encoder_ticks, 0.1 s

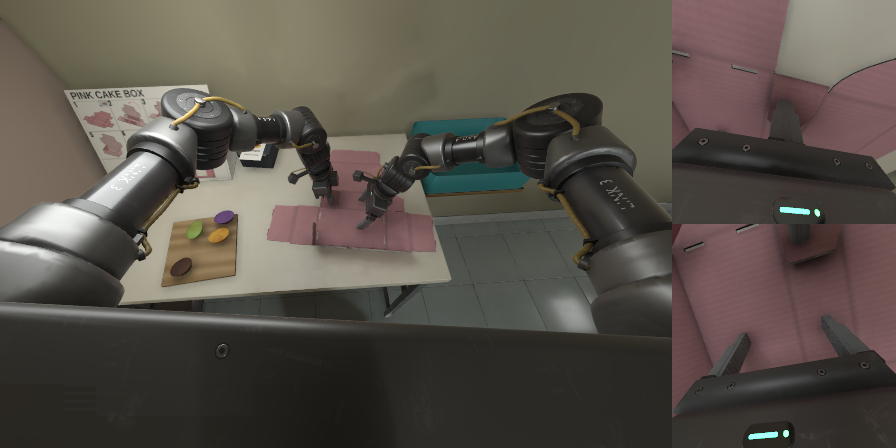R joints 83 14 -125 80 -32 6 72, 546 -60 17, 2 38 -93, 100 -6 0, 100. L joints 80 3 -116 59 -52 11 59, 592 46 26, 0 -20 -98, 100 -2 0, 0. Torso joints 823. Base. Head 3 60. Camera 113 2 682, 50 3 -87, 5 -100 0
2987,2204,626,2953,1689,2119,2869,100,2961,2082,726,2714,1457,2175,2724,0,823,0,0,2048,2081,2732

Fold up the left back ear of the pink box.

2973,2195,619,2935,1695,2122,2856,100,3017,2122,724,2798,1446,2183,2761,0,822,0,0,2048,2081,2732
